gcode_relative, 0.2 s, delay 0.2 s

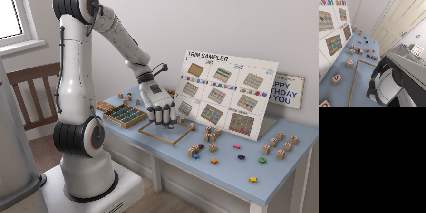R 435 23 40, -2 -4 -100, -28 -96 4, 0, tips 24 49 154, 26 80 157, 9 62 91, -14 58 81, -31 59 73. Base. Camera -289 -693 623, 63 64 -43, 68 -73 -8

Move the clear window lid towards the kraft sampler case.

G91 G1 X-1.4 Y21.8 Z-6.0 A-0.1 B0.0 C-0.8 S0.0
M100 (middle) 0.0 1.4 -0.1
M100 (little) -0.6 1.2 -1.0
